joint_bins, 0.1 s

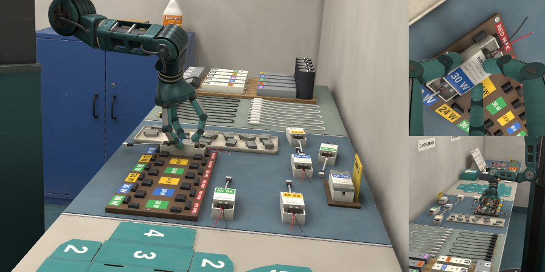R joints 54 -14 103 28 -101 40, 266 -163 48, 22 -25 -94, -14 -96 22, 35, tips 0 -30 152, 15 9 148, -26 15 152. Torso joints 845. Base. Camera -401 -1351 462, 49 82 -28, 86 -50 5

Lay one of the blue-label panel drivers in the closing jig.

128 128 128 128 128 128 69 128 126 128 129 129 128 126 129 128 128 128 128 128
